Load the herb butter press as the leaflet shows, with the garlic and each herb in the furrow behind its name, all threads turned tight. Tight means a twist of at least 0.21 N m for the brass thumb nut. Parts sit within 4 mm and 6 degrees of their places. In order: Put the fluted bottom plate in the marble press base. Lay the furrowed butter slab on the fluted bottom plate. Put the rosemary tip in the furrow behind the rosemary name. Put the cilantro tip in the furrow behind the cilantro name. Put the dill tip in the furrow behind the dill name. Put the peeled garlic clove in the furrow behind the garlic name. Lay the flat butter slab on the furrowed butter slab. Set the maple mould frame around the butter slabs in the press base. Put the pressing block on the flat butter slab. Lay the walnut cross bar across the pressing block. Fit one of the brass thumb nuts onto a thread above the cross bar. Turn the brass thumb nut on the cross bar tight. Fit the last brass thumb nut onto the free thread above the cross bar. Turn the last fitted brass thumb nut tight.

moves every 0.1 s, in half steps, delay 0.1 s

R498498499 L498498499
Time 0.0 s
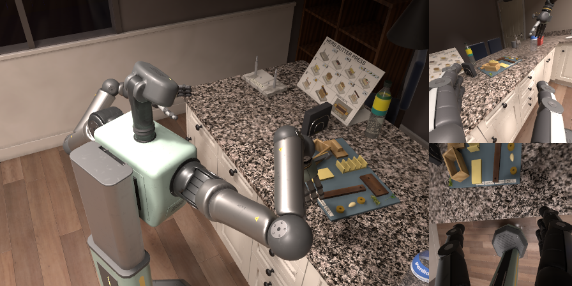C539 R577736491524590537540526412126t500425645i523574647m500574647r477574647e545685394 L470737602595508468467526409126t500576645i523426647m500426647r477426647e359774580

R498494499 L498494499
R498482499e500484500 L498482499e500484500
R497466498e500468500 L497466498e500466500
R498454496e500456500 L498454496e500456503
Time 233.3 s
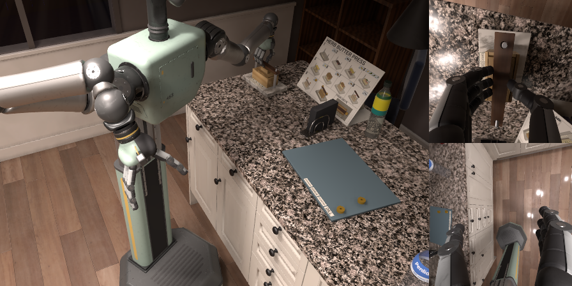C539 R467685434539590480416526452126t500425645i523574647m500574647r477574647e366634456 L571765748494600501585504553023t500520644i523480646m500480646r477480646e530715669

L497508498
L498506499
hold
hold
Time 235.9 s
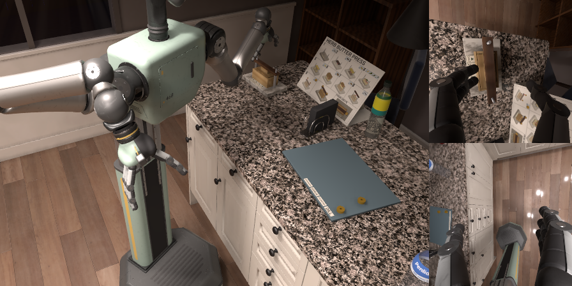C539 R466685433539590480416526452126t500425645i523574647m500574647r477574647e366634456 L573743742520591536587467536082t500555645i523456647m500455647r477399631e522734653

L521490447515530502500t500491500i500511500m500512500
L524496447512532503500t500490500i500505500m500505500
L524496447511532505500t500490500i500504500m500505500
L523496448512530507500t500490500e506518461
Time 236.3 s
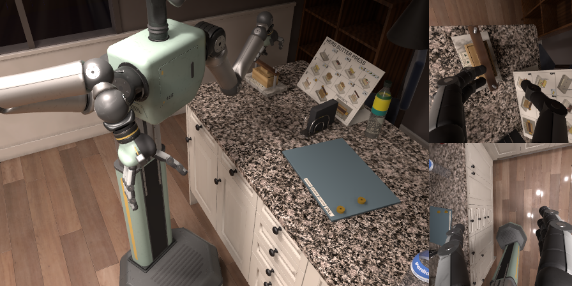C539 R467685433539590480416526452126t500425645i523574647m500574647r477574647e366634456 L579740729528587541593465508058t500543645i523468647m500467647r477399631e522741642

L520498453510526506500t500490500e502516463
L514500464510520504500t500493499i500507499m500507499r500499499e501512472
L508498477506514502500t500499500i500501500m500501500r500498498e500508481
L503500488502508501500t500498500i500499500e501502491
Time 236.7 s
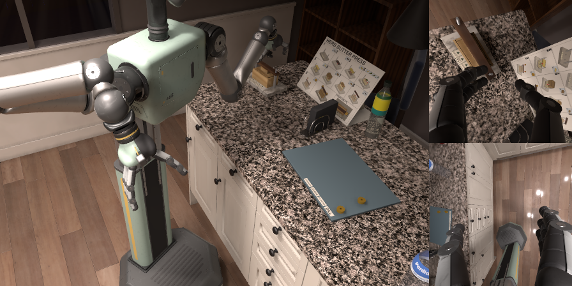C539 R467685433539590480416526452126t500425645i523574647m500574647r477574647e366634456 L583740720532585543595469490046t500534645i523471647m500471646r477399631e522743637

Lt500498500r500497497e502500497
hold
Lm500499500
hold
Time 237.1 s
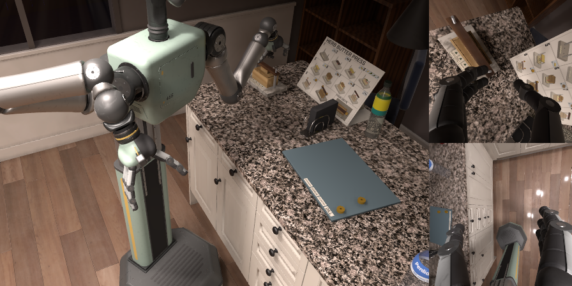C539 R467685433539590480416526452126t500425645i523574647m500574647r477574647e366634456 L583740719533584542594470487044t500532645i523470647m500471647r477400631e522744635

hold
hold
L498500503
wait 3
B503497496
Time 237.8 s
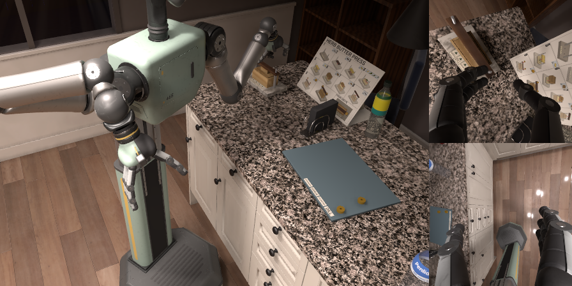C539 R467685433539590480416526452126t500425645i523574647m500574647r477574647e366634456 L583740719533585542594470487044t500532645i523470647m500470647r477400631e522744635

B511488484
B520477467
B529466453
B534460445
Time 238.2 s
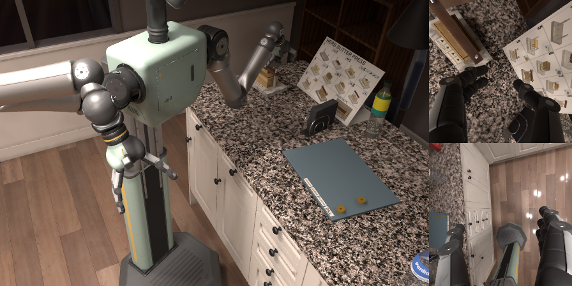C539 R458684426537590477413525457126t500425645i523574647m500574647r477574647e361634453 L594741702536585539593470480044t500532645i523470647m500470647r477400631e526744625

B535459443
B532461446
B525469458
B517480472
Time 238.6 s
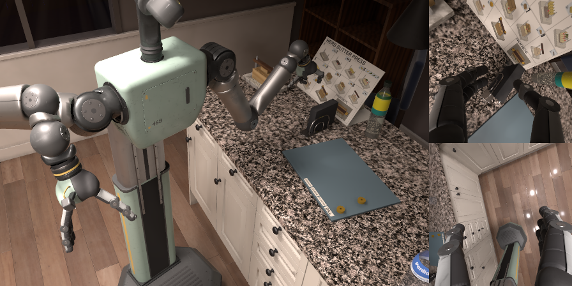C539 R432686396533590472407526474126t500425645i523574647m500574647r477574647e341634446 L616739645542584534588470464044t500532645i523470647m500470647r477400631e536744581

B507493487
hold
hold
hold
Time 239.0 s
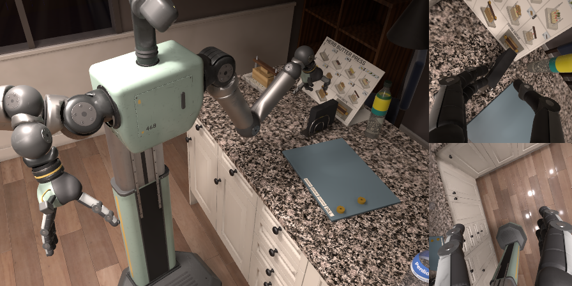C539 R429684398532590470406526476126t500425645i523574647m500574647r477574647e338634446 L618741642543585532588470462044t500532645i523470647m500470647r477400631e537743577

hold
hold
hold
hold
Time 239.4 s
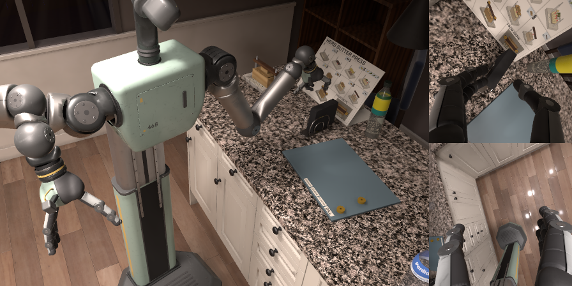C539 R429685397532590471406526476126t500425645i523574647m500574647r477574647e339634445 L618740641543584532587470462044t500532645i523470647m500470647r477400631e537744577

hold
hold
L503504484499506502500
L508504459501512502500
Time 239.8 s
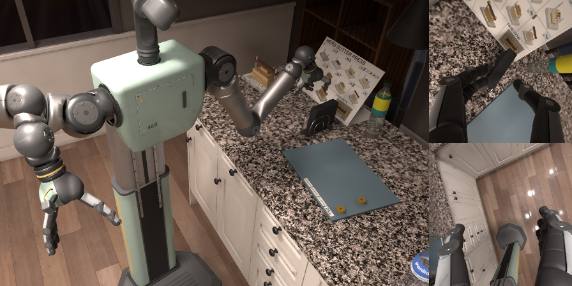C539 R429685397532590471406526476126t500425645i523574647m500574647r477574647e339634445 L618740641543585532587470462044t500532645i523470647m500470647r477400631e537744577

L513508429503518505500
L518512407502524507500
L520516398500528506500
L523518394500530506500
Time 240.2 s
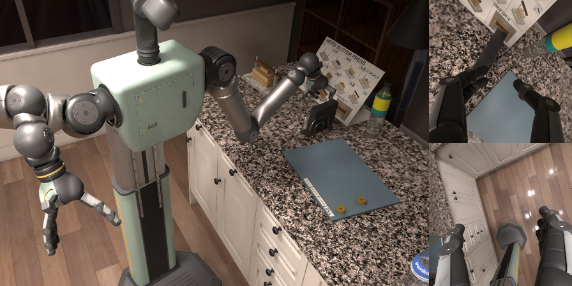C539 R429685397532590471406526476126t500425645i523574647m500574647r477574647e339634445 L622743624544586526582474448044t500532645i523470647m500470647r477400631e535746572

L523518396502530507500
L523518396502532507500e496506457
L520520398502530507500e499504460
L522524398502528509500
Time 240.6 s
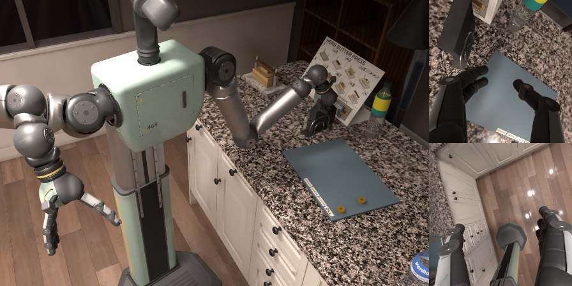C539 R429685397532590471406526476126t500425645i523574647m500574647r477574647e339634445 L627747600544588518569480430044t500532645i523470647m500470647r477400631e534747564

L522528398503530511500
L522530400502528513500
L522532400502528515500
L524536401502528515500
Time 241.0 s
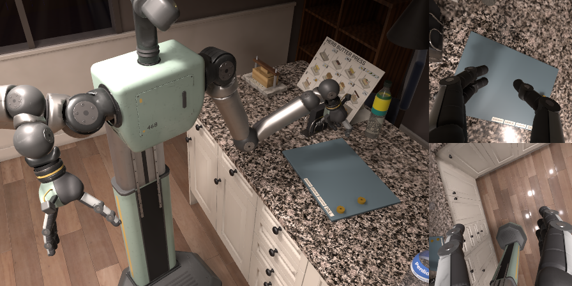C539 R429685397532590471406526476126t500425645i523574647m500574647r477574647e339634445 L632754577539592511554487417044t500532645i523470647m500470647r477400631e534748560

L523538403503528518500
L521542402502528520500
L522544404502528521500
L523544403499528523500
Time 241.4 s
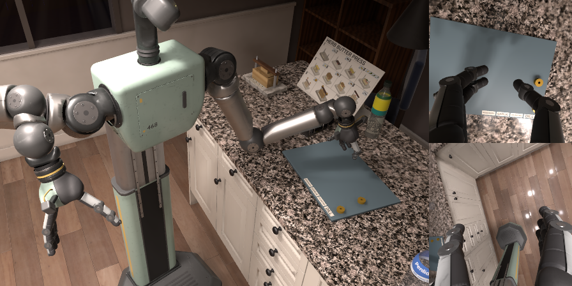C539 R429685397532590471406526476126t500425645i523574647m500574647r477574647e338634445 L637763555527596506536496407044t500532645i523470647m500470647r477400631e539746556

L522544404499528523500
L522546404499528523500
L521546408497528522500
L519542416496526520500
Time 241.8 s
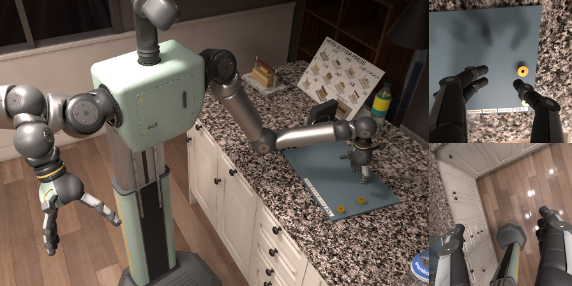C539 R429685397532590471406526476126t500425645i523574647m500574647r477574647e338634445 L642774534510599503516501401044t500532645i523470647m500470647r477400631e550740548

L515534438496518513500
L507526462498512508500
L501514484
hold
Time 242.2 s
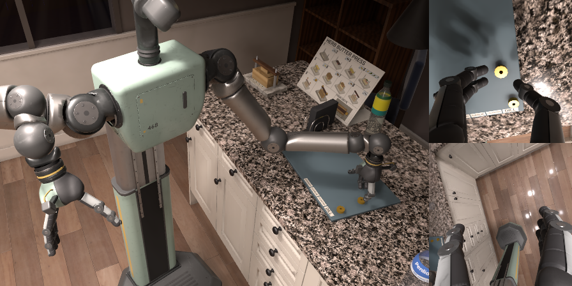C539 R429685397532590471406526476126t500425645i523574647m500574647r477574647e338634446 L644781521500600501503501400044t500532645i523470647m500470647r477400631e558734541

hold
hold
L501508502
L503520503499498502500
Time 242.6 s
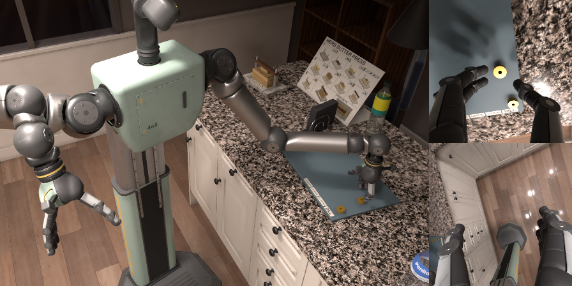C539 R429685397532590471406526476126t500425645i523574647m500574647r477574647e338634446 L644781521501600500503500400044t500532645i523470647m500470647r477400631e558734541

L505532504
L507536504
L503530505498500499500
L499520504
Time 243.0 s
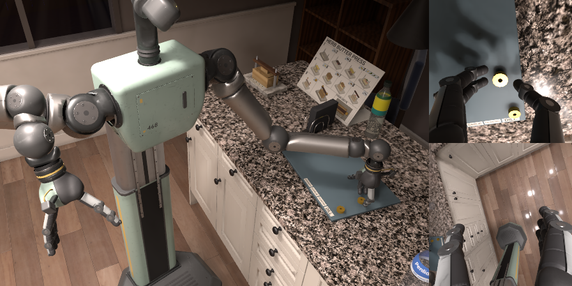C539 R429685397532590471406526476126t500425645i523574647m500574647r477574647e338634446 L646789522499600500504500400044t500532645i523470647m500470647r477400631e559733542

L498510501
hold
hold
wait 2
Lt500497500i500503500m500503500r500498498
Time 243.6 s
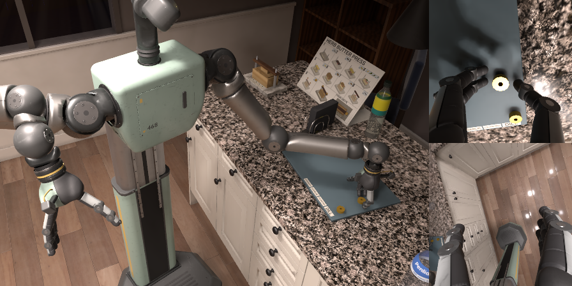C539 R429685397532590471406526476126t500425645i523574647m500574647r477574647e338634446 L646791522500600500504500400044t500532645i523470647m500470647r477400631e559733542

L499500502501500498500t500493500i500507500m500507500
Lt500490500i500510500m500510500
Lt500489500i500511500m500511500
Lt500498500i500502500m500502500
Lt500495499i500504499m500504499r500500499
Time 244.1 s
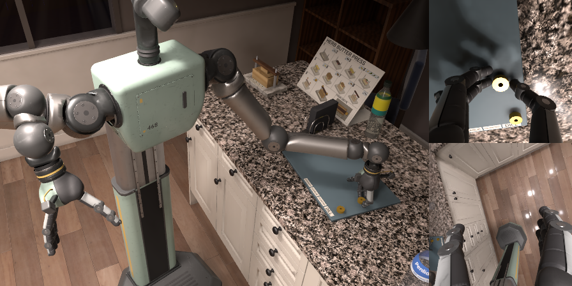C539 R429685397532590471406526476126t500425645i523574647m500574647r477574647e338634446 L646791522500600500504500400026t500523645i523481647m500480647r477400632e558733542

Lt500494498i500504498m500505498r500504503
Lr500506505
Lt500493498i500504499m500507498r500505504
Lr500503502
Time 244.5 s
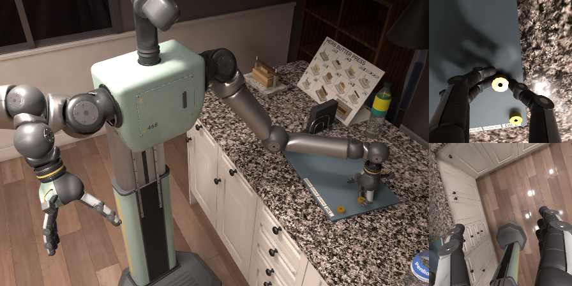C539 R429685397532590471406526476126t500425645i523574647m500574647r477574647e338634446 L646791522500600500504500400024t500521644i523484645m500479647r477407637e558733542

Lm500508498r500503502
hold
Lr500503502
hold
L498492501
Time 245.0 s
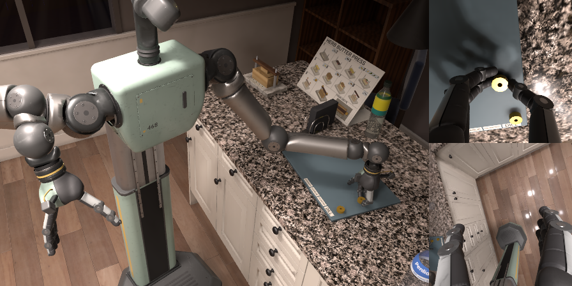C539 R429685397532590471406526476126t500425645i523574647m500574647r477574647e338634446 L646791522500600500504500400024t500521644i523486645m500479647r477411640e558733542

L498486501
L498472501499500498500
L497456503498498493500
L495432509498496487500
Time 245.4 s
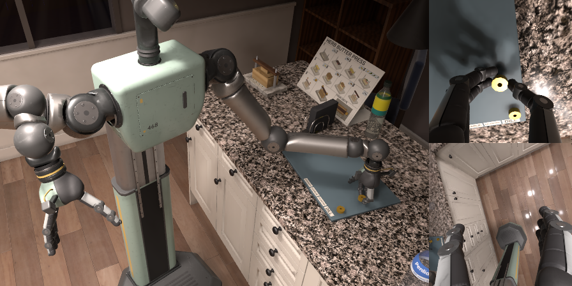C539 R429685397532590471406526476126t500425645i523574647m500574647r477574647e338634446 L646787522502600499504499400024t500521644i523486645m500479647r477413641e558734542

L492414519498492485500
L488416540498482485500
L482430559500474485500e478518516
L481448571500468487500
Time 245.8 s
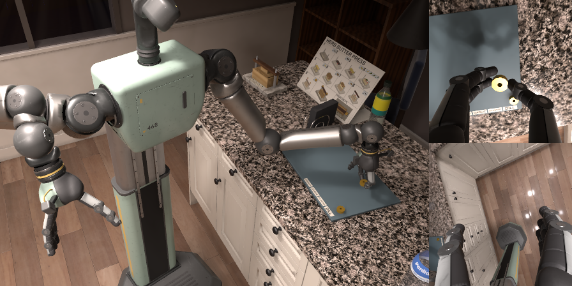C539 R429685397532590471406526476126t500425645i523574647m500574647r477574647e338634446 L643768530515599500517497401024t500521644i523486645m500479647r477413641e551739545

L481466576500466492500
L480476580500464494500
L481478578500464494500
L481478578500466494500
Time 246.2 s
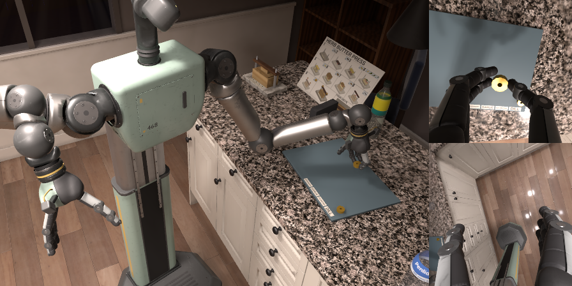C539 R429685397532590471406526476126t500425645i523574647m500574647r477574647e338634445 L640762547521598504542495409024t500520644i523486645m500479647r477413641e546742552

L481478578498466491500
L481478578498466491500
L479478577498466491500
L480478580497464491500e483506528
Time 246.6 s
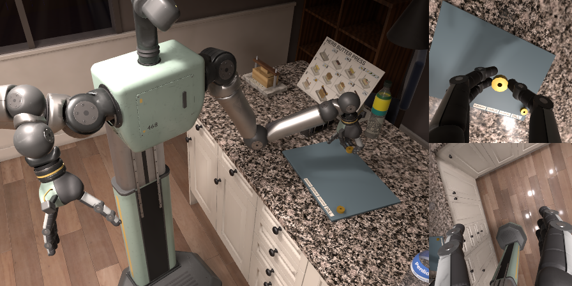C539 R429685397532590471406526476126t500425645i523574647m500574647r477574647e338634445 L636757564526596509564490424024t500520644i523486645m500479647r477413641e542744560

L481478578497466491500e484506525
L479478577497466489500m500510497e483504530
L479478577497466489500e482504532
L479478577497466489500e485502529
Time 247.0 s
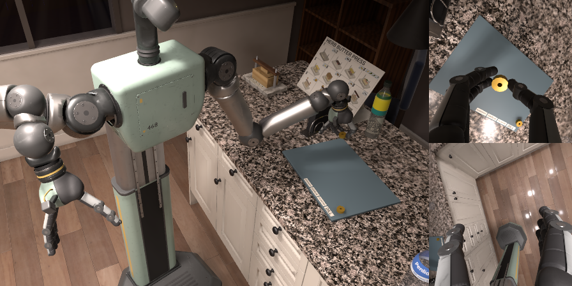C539 R429685397532590471406526476126t500425645i523574647m500574647r477574647e338634445 L632753578530594513579483441024t500520644i523486645m500479647r477413641e539745564

L481478578495466488500e488502528
L481478578495468488500e488500526
L481478578495468488500
L480478580493466488500
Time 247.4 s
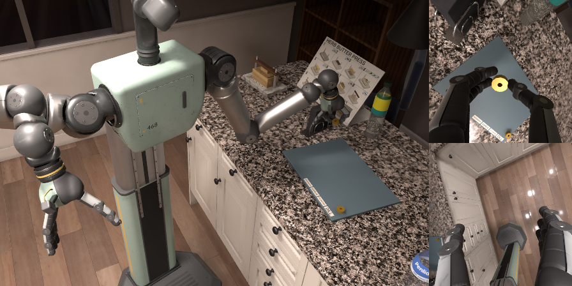C539 R429685397532590471406526476126t500425645i523574647m500574647r477574647e339634445 L628749595535592518589474462024t500520644i523486645m500479647r477413641e536746570

L479478577494466486500
L478476579494468486500
L479478577494468486500
L479480577494468486500
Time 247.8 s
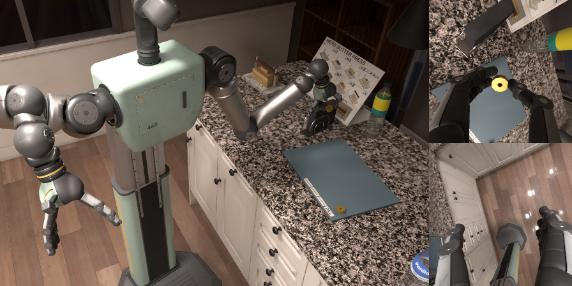C539 R429685397532590471406526476126t500425645i523574647m500574647r477574647e339634445 L624744612539589522592463487024t500520644i523486645m500479647r477413641e534745574

L479480577492468485500
L480480573492470485500
L482480568493474488500
L486484552495480490500
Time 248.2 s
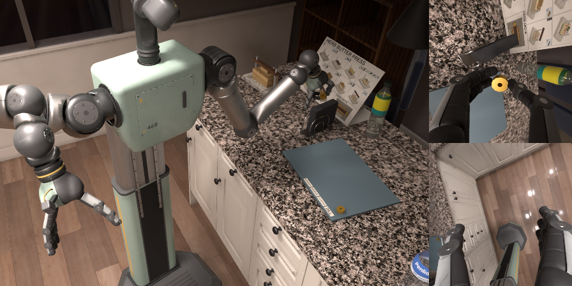C539 R429685397532590471406526476126t500425645i523574647m500574647r477574647e339634445 L620740629543586527587453510024t500520644i523486645m500479647r477413641e534745577

L488488538496484493500
L492494519
L496498507501498498500
hold
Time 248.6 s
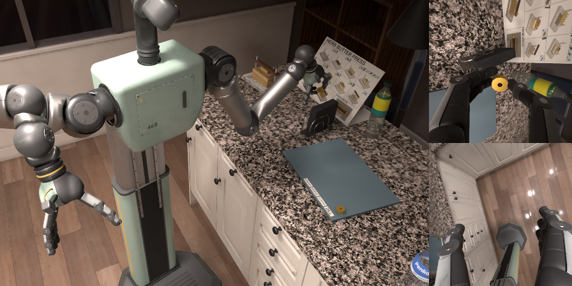C539 R429685397532590471406526476126t500425645i523574647m500574647r477574647e339634445 L618738635545585529584449520024t500520644i523486645m500479647r477413641e536744578

L500498500
L500498500
B494504505
B484512515
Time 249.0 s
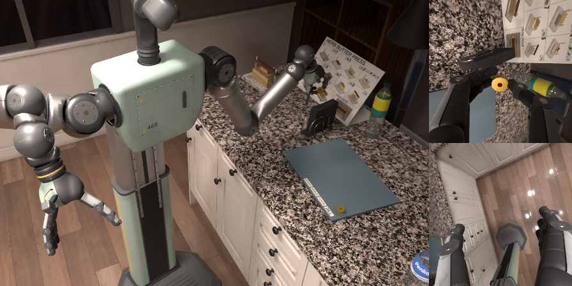C539 R429685397532590471406526476126t500425645i523574647m500574647r477574647e339634445 L619738635545585529584449519024t500520644i523486645m500479647r477413641e536744578

B473521526
B463528534
B457532539
B452535544
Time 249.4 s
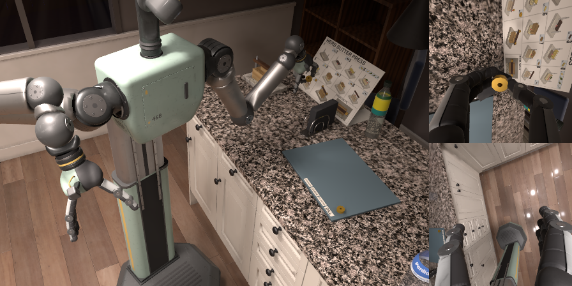C539 R440685411535590474409526468126t500425645i523574647m500574647r477574647e344634452 L608737665542584533582449526024t500520644i523486645m500479647r477413641e532744597

B452535544
B454534542
B459530538
B467525532
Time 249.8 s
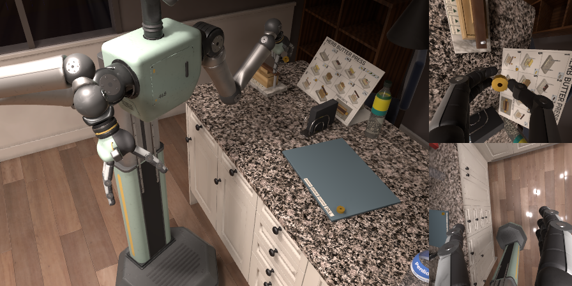C539 R454685439538590478414525456126t500425645i523574647m500574647r477574647e354634464 L588738712538585538578449537024t500520644i523486645m500479647r477413641e521744634

B476518523
B487510513
hold
hold
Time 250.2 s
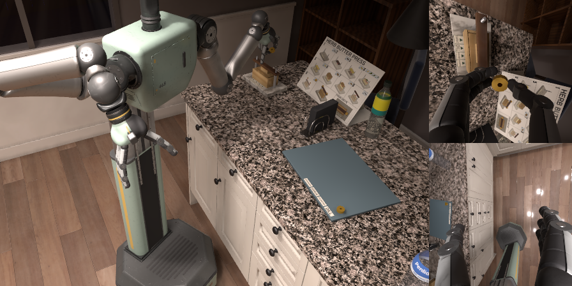C539 R459684451539590480417525451126t500425645i523574647m500574647r477574647e359634471 L576738732536585539575449542024t500520644i523486645m500479647r477413641e513744653

hold
hold
hold
hold
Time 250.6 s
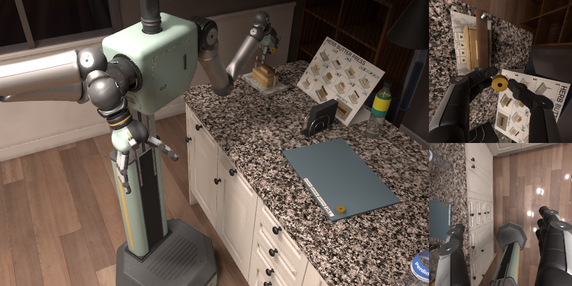C539 R460685448539590481416526451126t500425645i523574647m500574647r477574647e359634471 L578737729535584540575449541024t500520644i523486645m500479647r477413641e513744652

hold
hold
hold
hold
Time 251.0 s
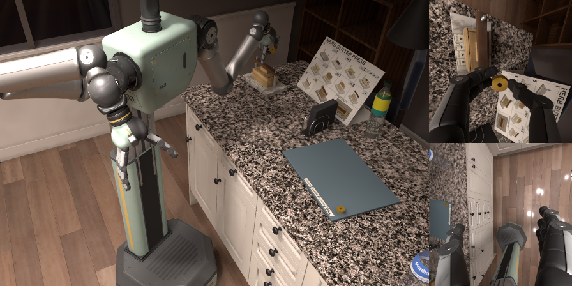C539 R460685449539590480417526451126t500425645i523574647m500574647r477574647e359634471 L577738730536585540575449541024t500520644i523486645m500479647r477413641e513744653

L491502513496498502500
L483506534490494505500
L475512555482488510500
L469518568479486515500
